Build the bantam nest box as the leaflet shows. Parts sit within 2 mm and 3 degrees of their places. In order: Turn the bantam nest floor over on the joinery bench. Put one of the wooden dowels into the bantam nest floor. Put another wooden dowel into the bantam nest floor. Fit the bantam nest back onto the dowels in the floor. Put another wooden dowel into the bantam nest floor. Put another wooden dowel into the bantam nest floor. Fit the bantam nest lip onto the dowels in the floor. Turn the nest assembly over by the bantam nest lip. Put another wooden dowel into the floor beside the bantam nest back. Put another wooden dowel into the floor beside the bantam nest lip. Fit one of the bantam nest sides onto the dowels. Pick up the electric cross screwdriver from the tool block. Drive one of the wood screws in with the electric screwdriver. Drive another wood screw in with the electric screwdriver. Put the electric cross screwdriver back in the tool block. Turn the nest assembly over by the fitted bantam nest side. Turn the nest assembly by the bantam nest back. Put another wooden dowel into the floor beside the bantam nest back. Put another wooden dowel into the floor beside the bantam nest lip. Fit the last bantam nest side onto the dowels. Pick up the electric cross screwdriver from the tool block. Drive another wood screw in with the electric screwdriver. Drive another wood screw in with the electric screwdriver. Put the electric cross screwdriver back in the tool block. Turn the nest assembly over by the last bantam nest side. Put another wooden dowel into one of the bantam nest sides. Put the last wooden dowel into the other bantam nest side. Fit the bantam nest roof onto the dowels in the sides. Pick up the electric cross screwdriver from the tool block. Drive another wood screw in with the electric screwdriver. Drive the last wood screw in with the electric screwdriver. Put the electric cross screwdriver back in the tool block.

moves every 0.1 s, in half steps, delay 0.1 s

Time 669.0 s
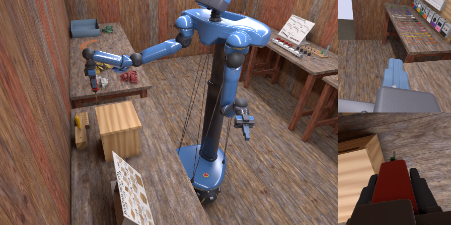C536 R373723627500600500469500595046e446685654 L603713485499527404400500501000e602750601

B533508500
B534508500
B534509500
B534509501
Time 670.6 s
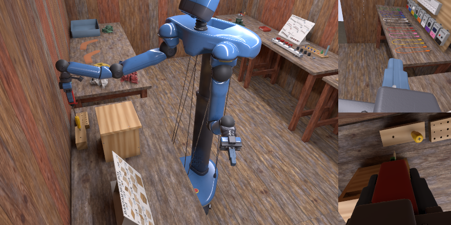C536 R348724587500600500468500595046e421685614 L579714445500527404400500500000e578750562

hold
hold
hold
hold
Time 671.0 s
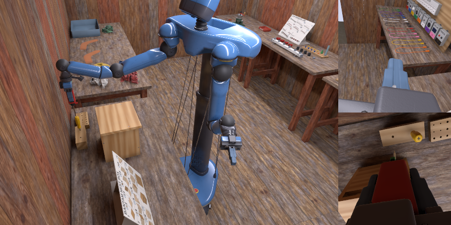C536 R349723588500600500468500595046e421685614 L580713446500527404400500500000e578750562

hold
R500504500e500506500 L500506500e500506500
R502514501e500516500 L502516501e500518500
R503524502e500530500 L503528502e500530500
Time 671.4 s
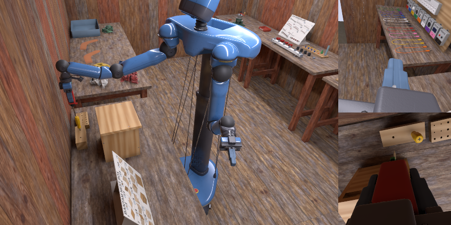C536 R348725587500600500468500595046e421687614 L579715446500527404400500500000e578752562

R502534501e500538500 L502538501e499538502
R500546500e500542500 L500548500e498542506
R500548500e500544500 L500550500e500542507
R502544501e500544500 L502546501e500542504
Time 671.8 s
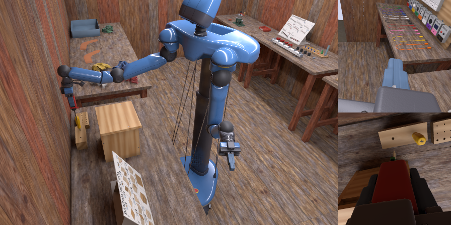C536 R348735587500600500468500595046e421697614 L579726446500527404400500500000e578761564

R502538501e500542500 L502542501e500542500
R502536501e500540500 L503540499e501542498
R503536499e500538500 L503540499e501540498
R503536499e500540500 L502540501e500540500
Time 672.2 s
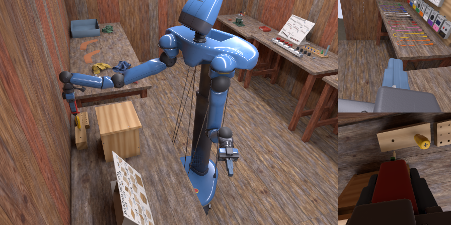C536 R349745588500600500468500595046e421706614 L579735446500527404400500500000e578770564

R500536500e500540500 L500540500e500540500
R500536500e500538500 L500538500e500540500
R502534501e500538500 L502536501e501540498
R502536501e500540500 L502538501e500540500
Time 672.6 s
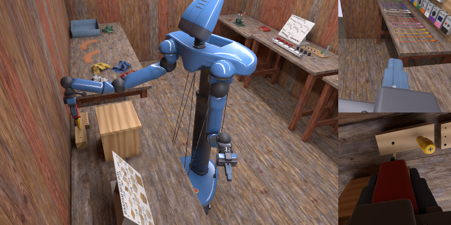C536 R349754587500600500468500595046e421715614 L579744446500527404400500500000e578779564

R502536501e500538500 L502538501e500540500
R502534501e500538500 L502538501e501540498
R500534500e500538500 L500538500e499540497
R500530500e498536499 L501532498e500540493
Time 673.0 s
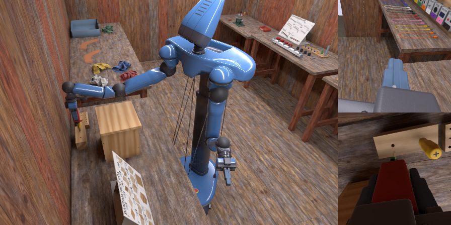C536 R349762588500600500468500595046e421724614 L579753446500527404400500500000e578788564

R503518499e498528499 L503522499e499534490
R503506499 L502510501e500518496
R500498500
hold
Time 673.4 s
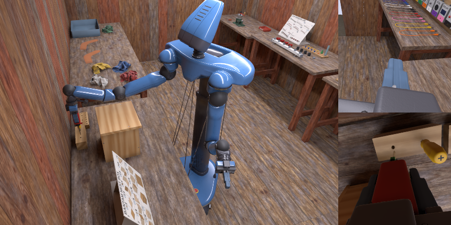C536 R349765587500600500468500595046e421728614 L579756446500527404400500500000e578793562

hold
hold
R498510496
R495522492
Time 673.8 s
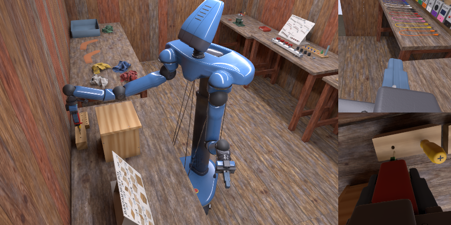C536 R348766587500600500468500595046e421727614 L579756446500527404400500500000e578793562

R496524495
R498522499
R502522501
R502518501
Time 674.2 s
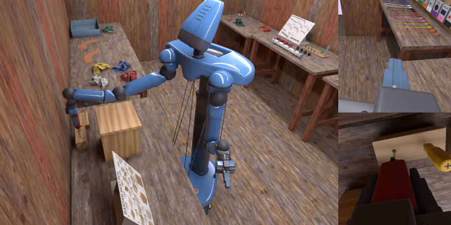C536 R348772587500600500468500595046e421728614 L579756446500527404400500500000e578793562

R500508500
hold
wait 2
R502498501
R502502501
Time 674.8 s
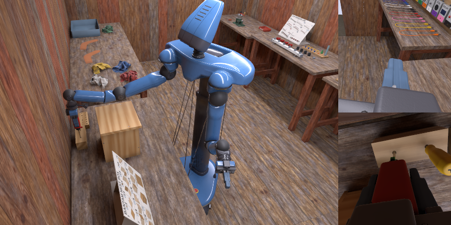C536 R347774586500600500468500595046e422729614 L579756446500527404400500500000e578793562

R500520500
R500538500
R503546499
R502544501
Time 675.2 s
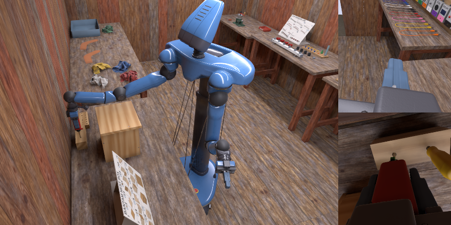C536 R348780587500600500468500595046e422731614 L579756446500527404400500500000e578793562

R500532500
R500522500500500500524
hold
R502502501
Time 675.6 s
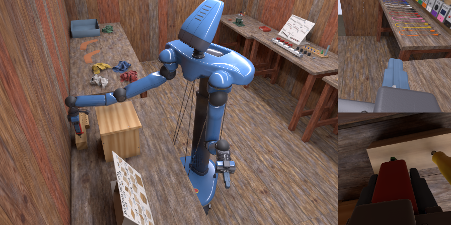C536 R348787587500600500468500595046e422731614 L579756446500527404400500500000e578793562

hold
hold
hold
hold
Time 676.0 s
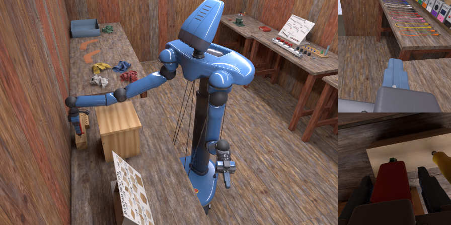C536 R348787587500600500468500595070e423732615 L579756446500527404400500500000e578793562

hold
R500472500 L500500500500500500540
R500444500 L500500500500500500540
R500424500 L502498501500500500540
R501416498 L502498501500500500540
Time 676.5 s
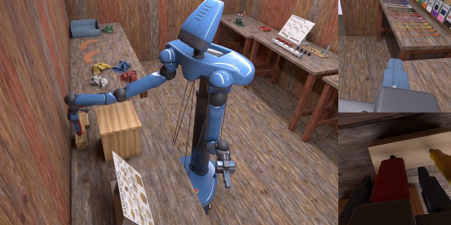C536 R348779587500600500468500595070e422730614 L579756446500527404400500500000e578793562

R501420498 L500500500500500500540
R501434503498500499524 L500500500500500500540
R493450519491500504500 L500500500500500500540
R482462540483502508500 L500498500500500500540
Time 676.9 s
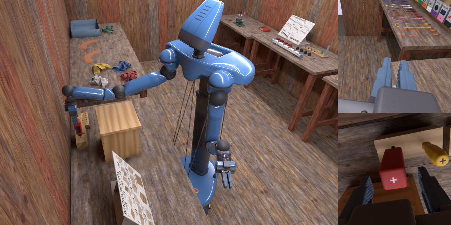C536 R347763587499600498468501595070e420726615 L580756446500527404400500500028e578793562

R476472565479502511500 L499498502500500500540
R474476583475502513500 L501498503500500500540
R475476600475502517500 L501500503500500500530
R480476615476502520500
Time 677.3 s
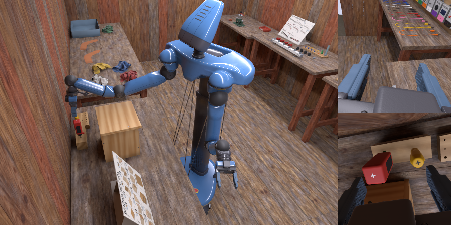C536 R342756602490598482469514594094e419734630 L579756446500527404400500500085e578793562

R491478620477504521500
R502478621482506524500
R517482619489508529500
R535488617494510532500
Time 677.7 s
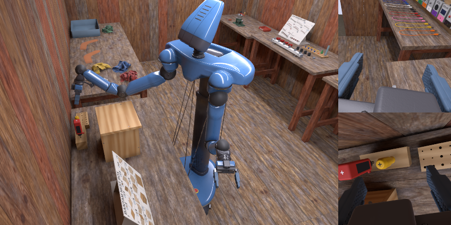C536 R340752626474591469469523592094e422743644 L579756446500527404400500500094e578793562

R551492610501514536500 L501500498
R562494605505518536500
R569496600508520536500
R574494596511520535500
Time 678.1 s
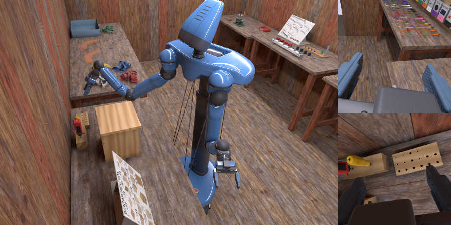C536 R353750654444579474474514596094e440765659 L579756446500527404400500500094e578793562

R572494588512520534500
R566494579511520531500
R556496566508516524500
R547496553507514519500
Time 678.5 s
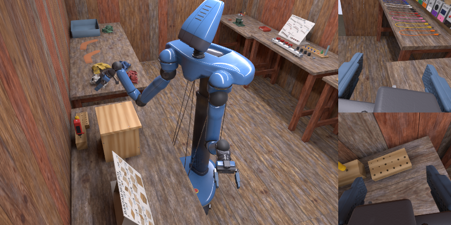C536 R368748673423564489487501599094e457778663 L580756446500527404400500500094e578793562

R535496538508512514500
R525496528505508510500
R512498515
R504500505500502500500
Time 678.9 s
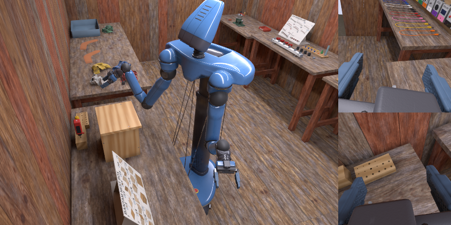C536 R376747680417556498494496600094e464782663 L580756446500527404400500500094e578793562

hold
hold
hold
hold
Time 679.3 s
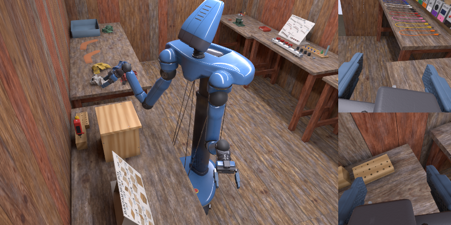C536 R376747681417556498495496600094e464782663 L579756446500527404400500500094e578793562

hold
hold
hold
hold
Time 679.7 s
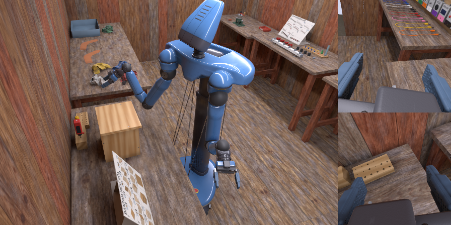C536 R376747681417556498495496600094e464782663 L579756446500527404400500500094e578793562

hold
hold
hold
hold
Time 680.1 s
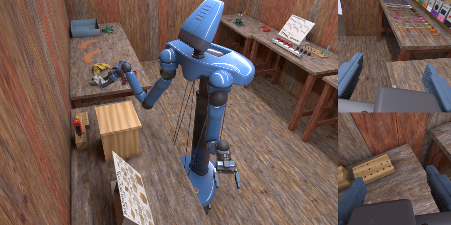C536 R376747681417556498495496600094e464782663 L579756446500527404400500500094e578793562

done
